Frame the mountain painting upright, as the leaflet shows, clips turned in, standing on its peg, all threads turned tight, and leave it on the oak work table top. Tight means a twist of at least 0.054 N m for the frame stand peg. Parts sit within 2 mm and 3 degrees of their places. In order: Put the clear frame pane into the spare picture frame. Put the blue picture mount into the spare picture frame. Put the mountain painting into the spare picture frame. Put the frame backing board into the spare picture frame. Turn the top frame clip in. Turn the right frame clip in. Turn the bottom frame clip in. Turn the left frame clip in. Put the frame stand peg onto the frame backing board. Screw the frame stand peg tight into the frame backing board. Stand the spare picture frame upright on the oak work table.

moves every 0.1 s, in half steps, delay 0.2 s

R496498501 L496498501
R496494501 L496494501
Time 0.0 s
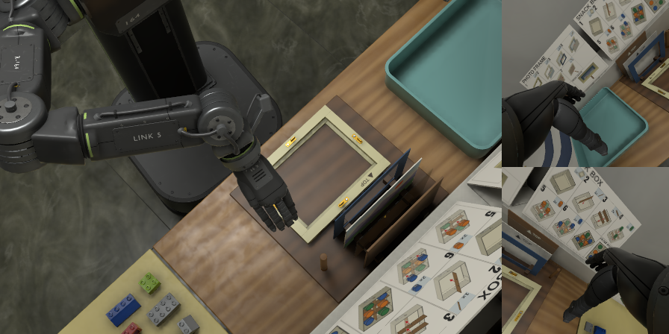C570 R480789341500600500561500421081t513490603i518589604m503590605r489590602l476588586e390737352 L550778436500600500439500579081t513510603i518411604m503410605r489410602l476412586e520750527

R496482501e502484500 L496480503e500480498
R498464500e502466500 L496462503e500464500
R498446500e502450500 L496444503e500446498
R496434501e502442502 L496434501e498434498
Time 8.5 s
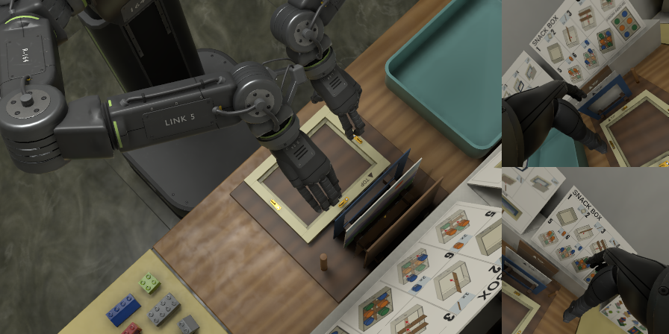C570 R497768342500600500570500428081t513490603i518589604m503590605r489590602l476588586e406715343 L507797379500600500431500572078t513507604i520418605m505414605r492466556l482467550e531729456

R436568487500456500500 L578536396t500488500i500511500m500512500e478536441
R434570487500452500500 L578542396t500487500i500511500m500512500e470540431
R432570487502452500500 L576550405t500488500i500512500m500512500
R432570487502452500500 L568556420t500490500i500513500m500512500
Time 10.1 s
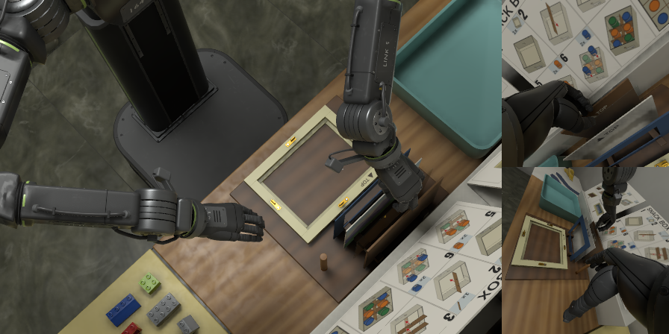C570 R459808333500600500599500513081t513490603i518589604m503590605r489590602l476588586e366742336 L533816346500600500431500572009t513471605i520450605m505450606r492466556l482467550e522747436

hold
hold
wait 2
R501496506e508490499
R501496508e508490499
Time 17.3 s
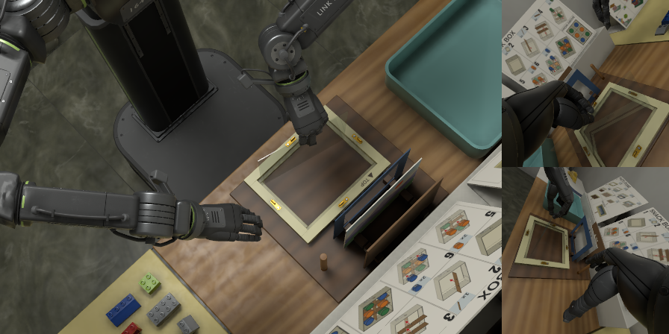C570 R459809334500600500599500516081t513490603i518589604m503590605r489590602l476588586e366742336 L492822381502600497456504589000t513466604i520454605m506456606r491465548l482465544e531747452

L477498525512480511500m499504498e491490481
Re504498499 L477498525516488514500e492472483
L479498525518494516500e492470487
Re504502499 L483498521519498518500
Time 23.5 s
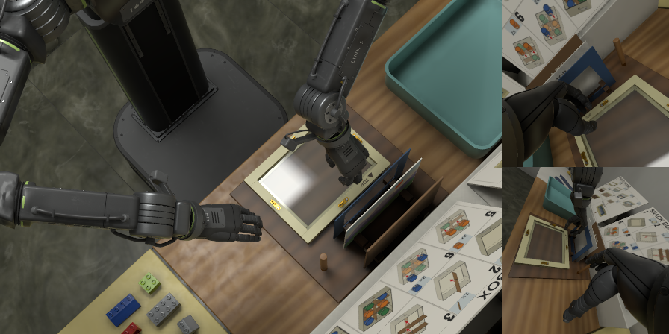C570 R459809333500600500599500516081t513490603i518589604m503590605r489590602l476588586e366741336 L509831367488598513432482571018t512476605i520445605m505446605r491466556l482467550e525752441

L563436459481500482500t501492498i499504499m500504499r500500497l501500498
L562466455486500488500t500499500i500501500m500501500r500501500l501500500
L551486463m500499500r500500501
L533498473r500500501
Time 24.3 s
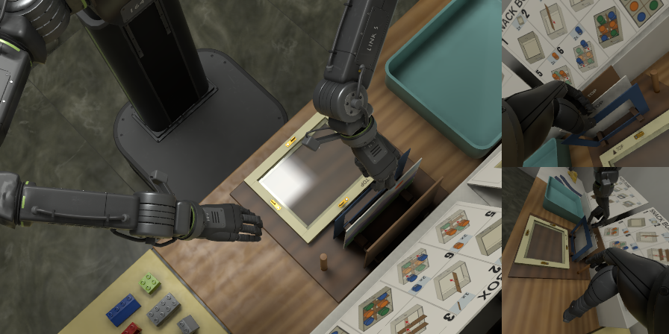C570 R459809333500600500599500516081t513490603i518589604m503590605r489590602l476588586e366741336 L523817357500600501431499572013t512473605i520448605m505448605r492466555l482467550e526745443

hold
L502514502
L502528500e492512487
Re502504500 L502536500e490520487
L502536500e492522489
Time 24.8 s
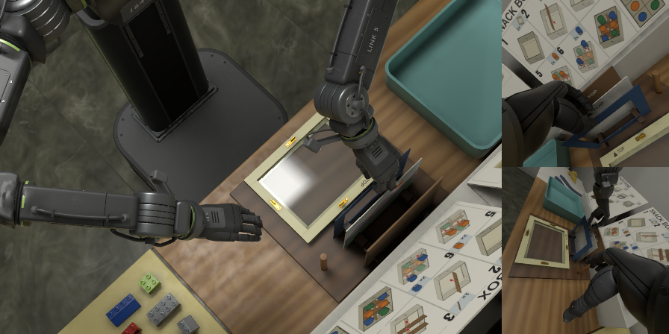C570 R459809334500600500599500516081t513490603i518589604m503590605r489590602l476588586e366741336 L524818356500600500431500572013t512473605i520448605m505448605r492466555l482467550e526745442

L502528500e492518489
Re504502499 L502518502e495514495
hold
L501512504m500499501
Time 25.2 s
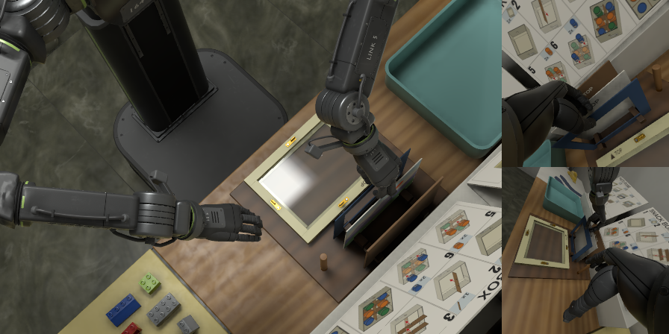C570 R459809333500600500599500516081t513490603i518589604m503590605r489590602l476588586e366741336 L524823355500600500431500572013t512473605i520448605m505449605r492466555l482467550e525748441

hold
Lm500498502
L501512504502500502500
L499512504m500497502
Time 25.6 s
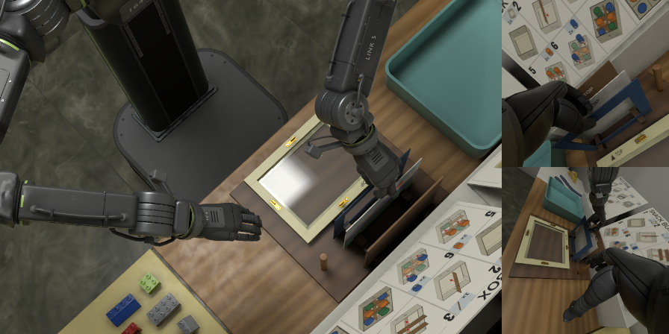C570 R459809334500600500599500516081t513490603i518589604m503590605r489590602l476588586e366742336 L525823355501600499431501572012t512473605i520448605m505450604r492466555l482467550e525748440

Lt500494500i500504500m500503501
hold
Lt500494500i500505500m500504501
Lt500494500i500505500m500503501
Lt500498500i500505500m500497502
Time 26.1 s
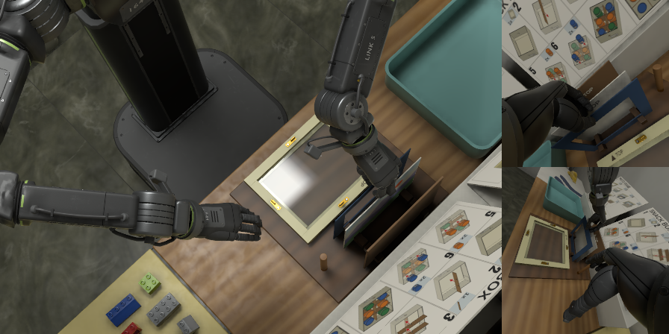C570 R459809334500600500599500516081t513490603i518589604m503590605r489590602l476588586e366742336 L524823355501600499431501572005t512470605i520450605m505453604r492466555l482467550e525748440

Lt500499499i500505500
Lt501493497i500501499m500499500
Lt501491497i499501499m500501500r500500498l500500498
hold
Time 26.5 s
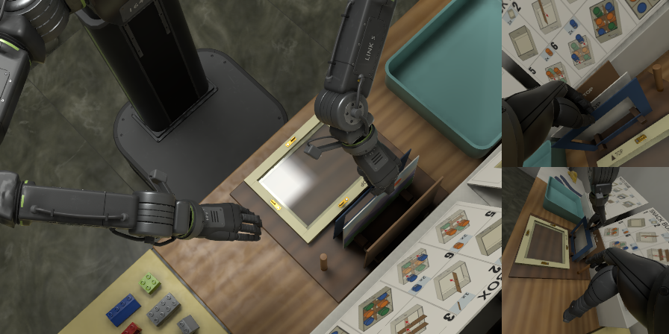C570 R459809334500600500599500516081t513490603i518589604m503590605r489590602l476588586e366742336 L524823355501600500431501572000t512468605i520456606m505456604r492466555l482467550e525748440

Lr500500497l500500498
Ll500500498
Lr500500498
hold
Lt500493498r500499498l500499498
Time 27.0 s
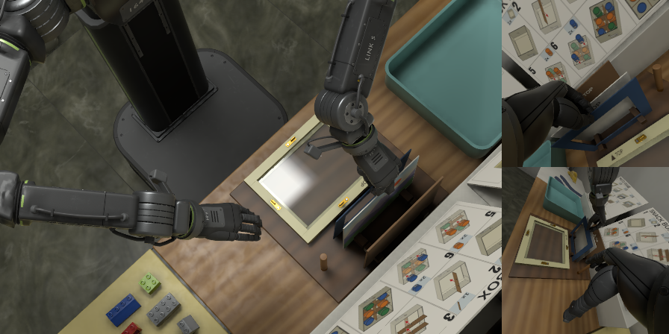C570 R459809334500600500599500516081t513490603i518589604m503590605r489590602l476588586e366742336 L524823355501600500431501572000t513467605i519455605m505456604r492466552l482467547e525748440

L501508504
L499498506
L497484508
L495468509
L493452509i500502499m500503498r500499499
L489444512
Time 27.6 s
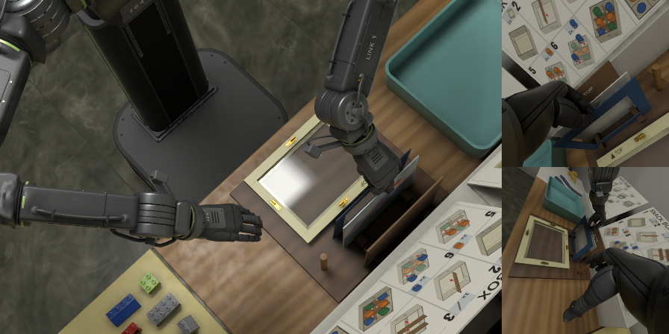C570 R459809333500600500599500516081t513490603i518589604m503590605r489590602l476588586e366742336 L524822356501600500431500572000t512466605i519455605m505455605r492465550l482466545e525748441

L484444516500502500500e506462511
L466458531500504500500
L444476544500508500500
L429494556500514500500
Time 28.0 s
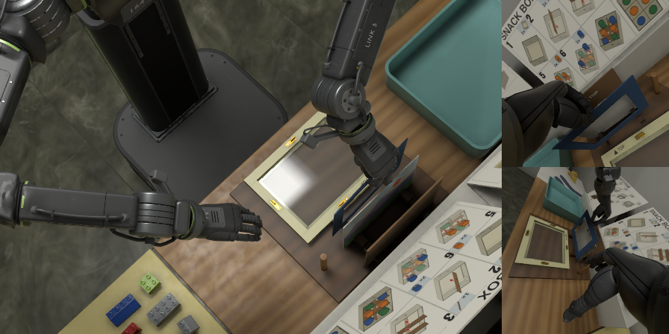C570 R459809334500600500599500516081t513490603i518589604m503590605r489590602l476588586e366742336 L522813357501600500431500573000t512466605i520455605m505456604r492465549l482466545e527743443

L424502561500520502500
L424510561500526502500e514496526
L427514559500532502500e511498523
L429518556502536500500
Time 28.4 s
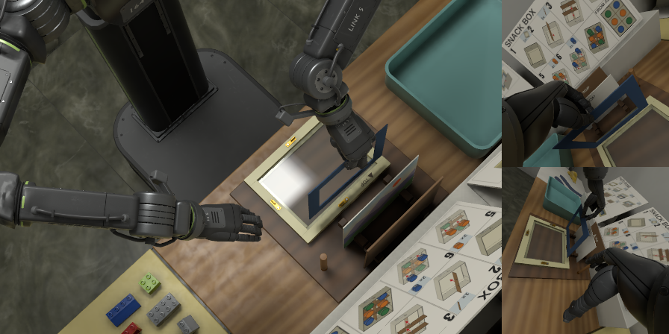C570 R459809333500600500599500516081t513490603i518589604m503590605r489590602l476588586e366741336 L511812366501600500438501578000t512466605i520455605m505456604r492465549l482466545e529740447

L433520554502536500500
L442516546502530502500
L455512537500524502500
L469508525500516502500
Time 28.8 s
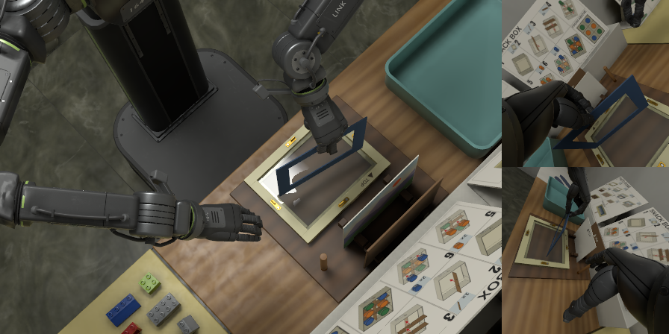C570 R459809333500600500599500516081t513490603i518589604m503590605r489590602l476588586e366741336 L499815375501600500454501589000t512466605i520455605m505456604r492465549l482466545e531740451

L480506517500510500500
hold
hold
hold
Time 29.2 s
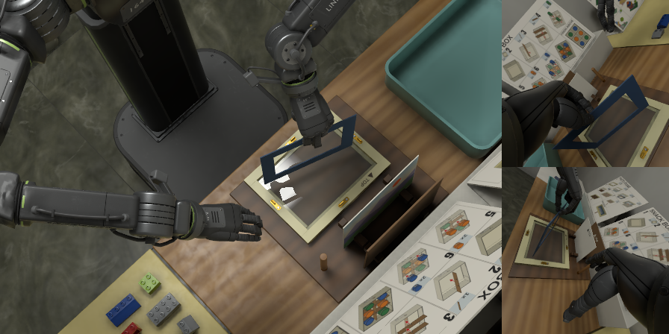C570 R459809334500600500599500516081t513490603i518589604m503590605r489590602l476588586e366741336 L494816378501600500462500593000t512466605i520455605m505456604r492465549l482466545e531742453

hold
L496512503502498498500
L492524503503496495500e491512479
L491524505503490495500t500495498m500504498e486512472
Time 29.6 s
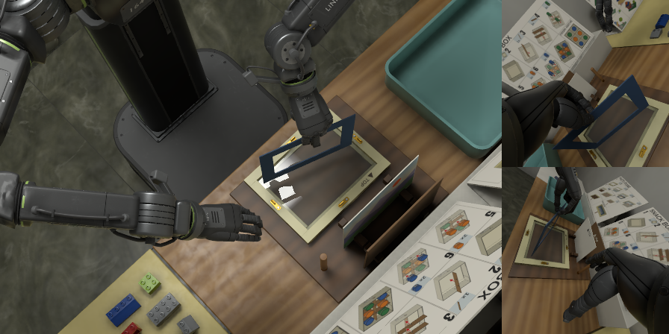C570 R459809334500600500599500516081t513490603i518589604m503590605r489590602l476588586e366741336 L494817379501600500463500593000t512466605i520455605m505456604r492465549l482466545e532742453

L491514507502482498500
L489504512502474500500
L488500516502470500500
L486498518502470500500
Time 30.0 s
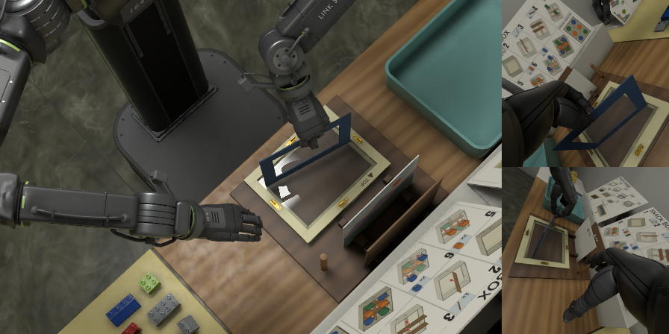C570 R459809333500600500599500516081t513490603i518589604m503590605r489590602l476588586e366742336 L493820379502600502456499590000t512467605i520455605m506456604r492465549l482466545e530743449

L484498518502470502500e487496476
L481498521507474505500e484486474
L479498523511480509500e485476476
L479500525516488512500e490470485
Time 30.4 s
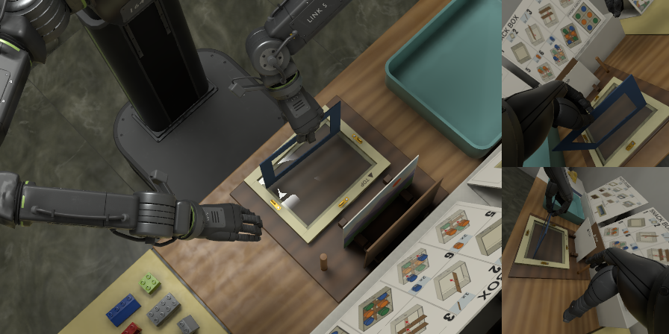C570 R459809334500600500599500516081t513490603i518589604m503590605r489590602l476588586e366741336 L490820382501600504442498581000t512467604i520455605m506456604r492465549l482466545e528745446

L481498523516492516500e490464489
L483500523519496518500e491472491
L484498518518498516500
L490502514516500514500
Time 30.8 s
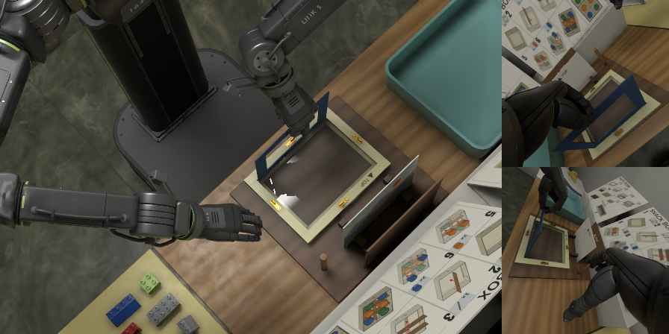C570 R459809333500600500599500516081t513490603i518589604m503590605r489590602l476588586e366741336 L487820386494599512436487576000t512467604i520455605m506456604r492465549l482466545e526740443

L495504507512500512500
L504506499510500511500
L514504488507500509500
L525506476507500505500
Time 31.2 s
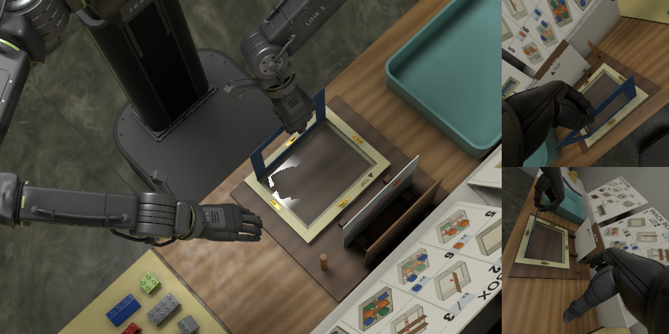C570 R459809333500600500599500516081t513490603i518589604m503590605r489590602l476588586e366741336 L485821387486597521437475574000t512467605i520455605m506456603r492465549l482466545e526738443

L534506467
L535508465e502520500
L534510467e502522500
L527510474e500516498
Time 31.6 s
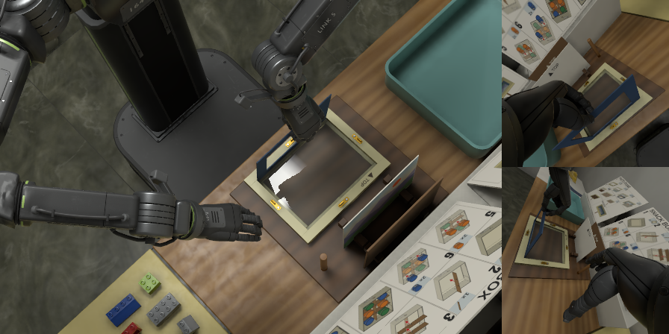C570 R459809334500600500599500516081t513490603i518589604m503590605r489590602l476588586e366741336 L489822383483595524438470573000t512467605i520455605m506457603r492465549l482466545e526739443

L520508483
hold
hold
hold
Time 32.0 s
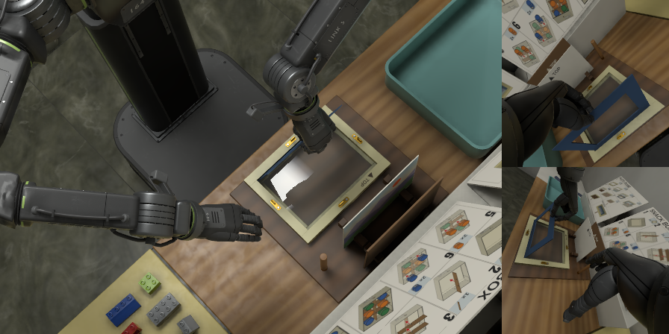C570 R459809333500600500599500516081t513490603i518589604m503590605r489590602l476588586e366742336 L493823379482595524438470573000t512467604i520455605m506457603r492465549l482466545e526742442

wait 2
L506510497t501495499i500501500m499502500
L513520490t500498500i500501500m500501500
L518528487t500501500i500499500m500499500
L520528487498498500500t500502500i500499500
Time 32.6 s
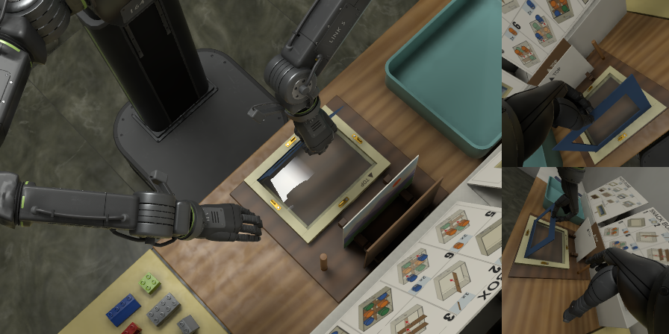C570 R459809333500600500599500516081t513490603i518589604m503590605r489590602l476588586e366742336 L494823378483596524438470573000t512467604i520455605m505456604r492465549l482466545e526742442

L522528485t500502500i500498500m500498500
L522528485496496501500t500503500i500497500m500497500
L522530485t500506500i500494500m500494500r500500501l500500501
L522530485496496499500t500511500i500488500m500488501r500502503l500501502
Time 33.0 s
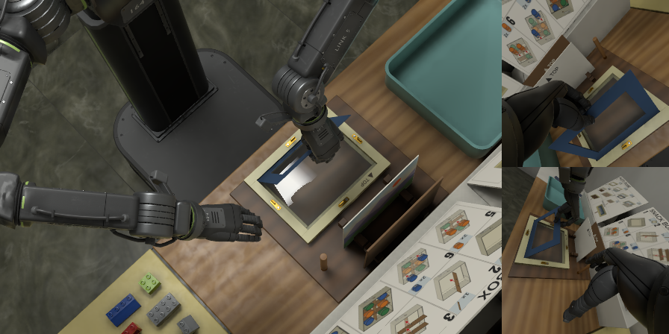C570 R459809333500600500599500516081t513490603i518589604m503590605r489590602l476588586e366742336 L497828375482595524438470572002t512469605i520454605m505455604r492465549l482466545e526745441

L522534487496496499500t500515500i500484500m500484501r500501504l500501503
L521534489496496499500t500515500i500484500m500484501r500501504l500501503
L519536491m500489500l501501502
L519538491496496499500r500500502l501500502e490522489
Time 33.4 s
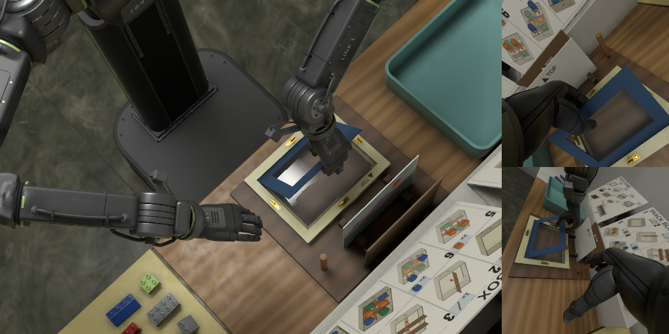C570 R459809333500600500599500516081t513490603i518589604m503590605r489590602l476588586e366742336 L501834372482596522436472572023t512479605i520443605m506443605r492466552l482467547e525750440

L515540492
L515540492496496499500r500500501l500500501
L513540492
L511542494
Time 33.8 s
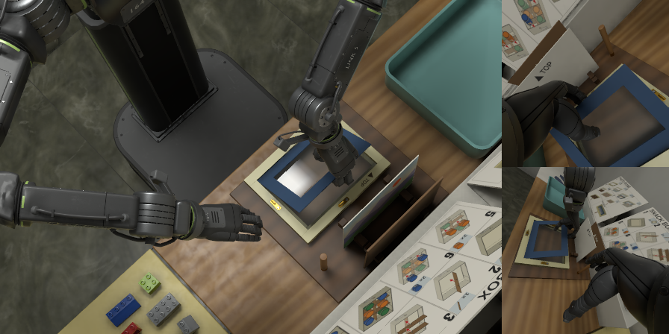C570 R459809333500600500599500516081t513490603i518589604m503590605r489590602l476588586e366742336 L504840370482596520435473571044t512489605i520432605m506432605r492466555l482467549e524754439

L509542493
L509540493
L509530493
L511518492
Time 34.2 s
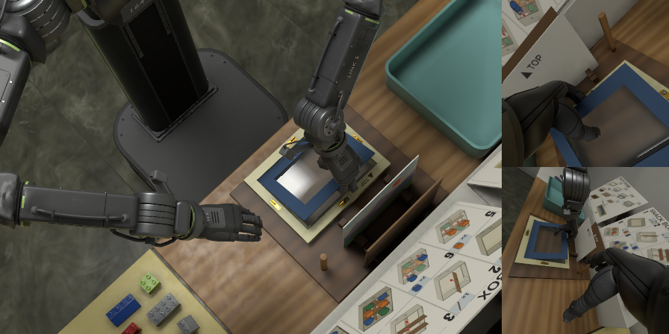C570 R459809333500600500599500516081t513490603i518589604m503590605r489590602l476588586e366741336 L506847369482596519434474570044t512489605i520432605m506432605r492466555l482467550e522759438

L509508493e494522501
L509504493500500500500e494522501
L509500493e496518503
L509498495
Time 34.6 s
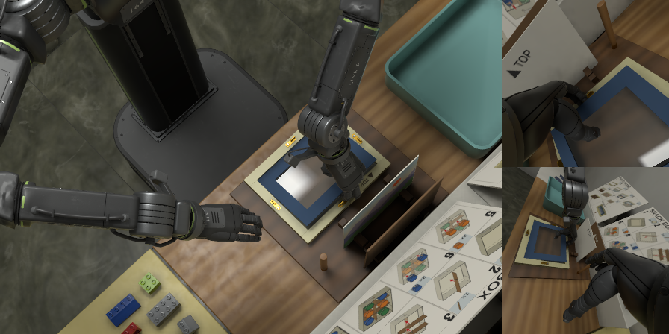C570 R459809333500600500599500516081t513490603i518589604m503590605r489590602l476588586e366741336 L508851367482597519434474570044t512489605i520432605m506432605r492466555l482467550e520762437

L505494495
L504490497
L500478502
L497466506
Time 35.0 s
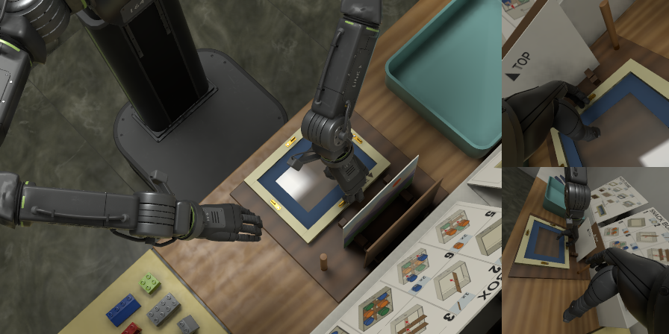C570 R459809333500600500599500516081t513490603i518589604m503590605r489590602l476588586e366742336 L509851365482596519434474570044t512489605i520432605m506432605r492466555l482467550e520764437

L493462511
L492464513
L491472511
L493482509
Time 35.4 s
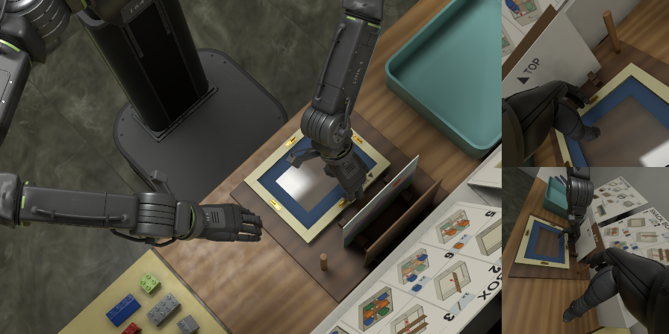C570 R459809333500600500599500516081t513490603i518589604m503590605r489590602l476588586e366742336 L509847366482597519434474570044t512489605i520432605m506432605r492466555l482467550e521762438

hold
hold
hold
hold
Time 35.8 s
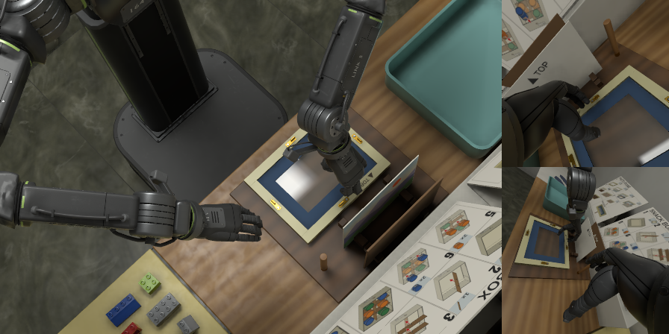C570 R459809333500600500599500516081t513490603i518589604m503590605r489590602l476588586e366742336 L508844367482597519434474570044t512489605i520432605m506432605r492466555l482467550e523760439

L504478501498500498500t500494499i500506500m500505500
L510454499493500495500t500488499i500511500m500511500e509470505
L517420494488500489500t500488500i500512500m500512500e516452512
L523396491486500488500t500489500i500511500m500511500e518436516
L536386481484498484500t501498500i500501500m500501500
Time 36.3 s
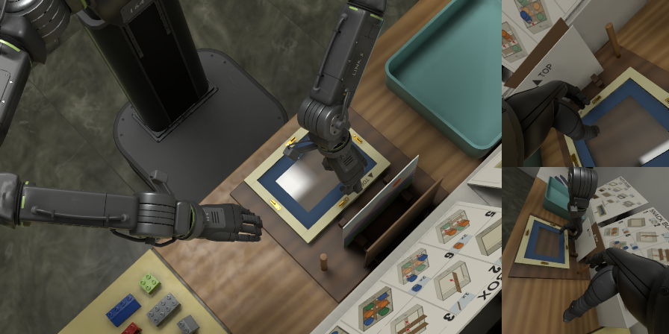C570 R459809333500600500599500516081t513490603i518589604m503590605r489590602l476588586e366741336 L508841366483597518433475570035t512484604i520437605m506437605r492466555l482467550e523758440

L548392471481498482500t501495498i500503499m500502499r500500498l500499498
L565414457481500482500t500498500i500502500m500502500r500500501l501500500
L575438447481500482500t500499500i500502500m500502500r500501500
L571466448486500488500t500498500i499502500m500502500r500500499l500500499e490496483
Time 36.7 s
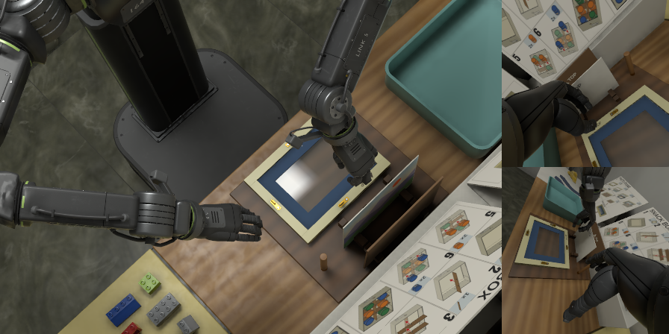C570 R459809334500600500599500516081t513490603i518589604m503590605r489590602l476588586e366742336 L514824363491599509431488572018t513476604i520445605m506444605r492466555l482467549e526748442

L556486456t500501500i500499500m500499500r500500501l500500501
L538498470495500497500t500497500i500502500m500502500r500499500l499500500
L522502483t500500501i500500501m500501501r500500501l500500501
L511502492t500499500i500501500m500501500
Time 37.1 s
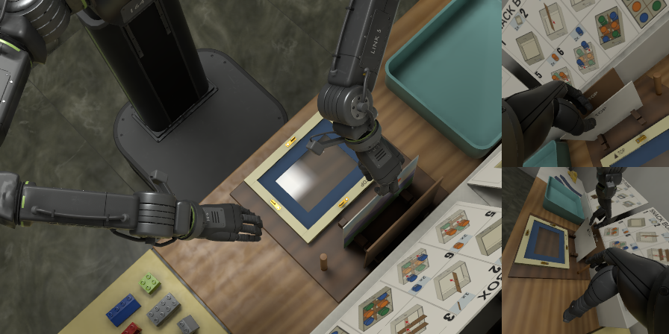C570 R459809333500600500599500516081t513490603i518589604m503590605r489590602l476588586e366742336 L526816354499600501431498572014t513473604i520448605m506447605r492466554l482467549e525746441

Lt500501500
hold
hold
hold
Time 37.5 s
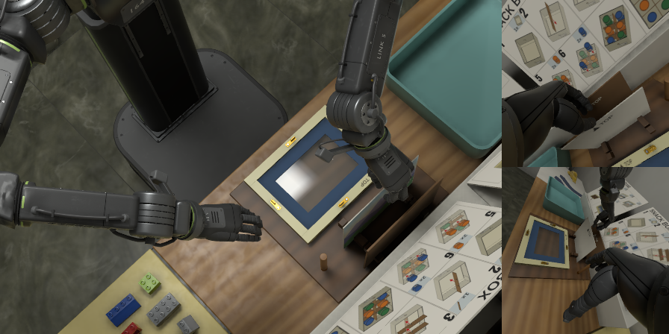C570 R459809333500600500599500516081t513490603i518589604m503590605r489590602l476588586e366742336 L529816351499600500431499572012t513473604i520448605m506448605r492466555l482467550e524747440

L499514504
L497528506
L495538507500500498500
L495536507
L495528507
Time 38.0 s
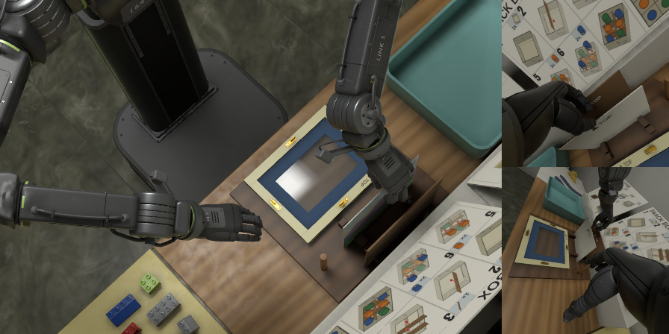C570 R459809333500600500599500516081t513490603i518589604m503590605r489590602l476588586e366742336 L529819351499600500431500572013t513474604i520448605m506448605r492466555l482467550e524748439

L497518506
L497510505
hold
hold
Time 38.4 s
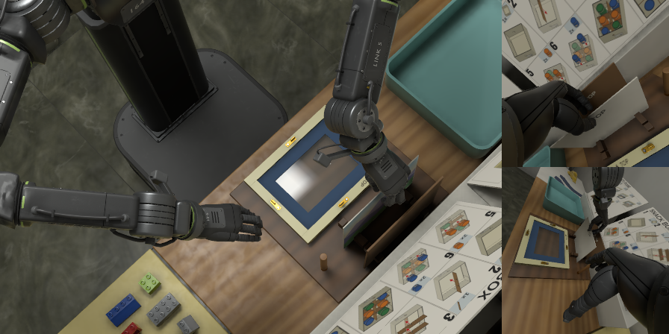C570 R459809333500600500599500516081t513490603i518589604m503590605r489590602l476588586e366742336 L528824352500600500431500572013t513474604i520448605m506448605r492466555l482467550e524751439

hold
Lt500498500i500502500m500502500
Lt500496500i500504500m500504500
hold
Lt500496500i500504500m500504500
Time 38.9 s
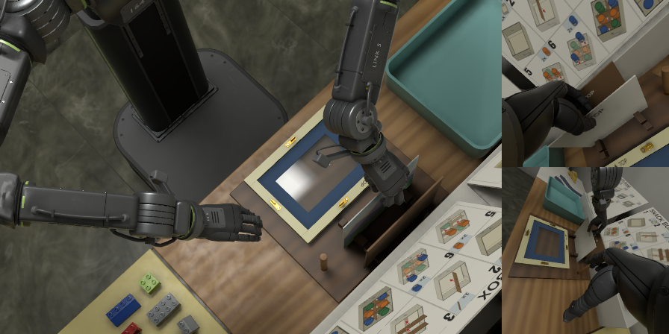C570 R459809333500600500599500516081t513490603i518589604m503590605r489590602l476588586e366742336 L528824352500600500431500572012t513473604i520449605m506448605r492466555l482467550e524751439

Lt500497500i500504500m500504500
Lt500497500i500504500m500504500
Lt500497500i500505500m500505500
Lt500496500
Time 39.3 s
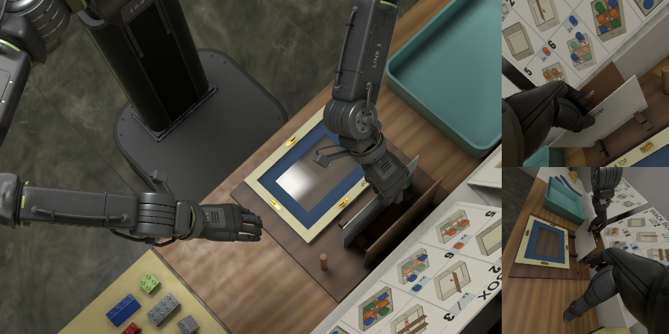C570 R459809333500600500599500516081t513490603i518589604m503590605r489590602l476588586e366742336 L528824352500600500431500572003t513469604i520453605m506453605r492466555l482467550e524751439

Lt500497499i499501499m500501499
Lt500494498i499501499m499501499r500500498l500500498
hold
Lt500493498i499504499m499504499r500500497l501500498
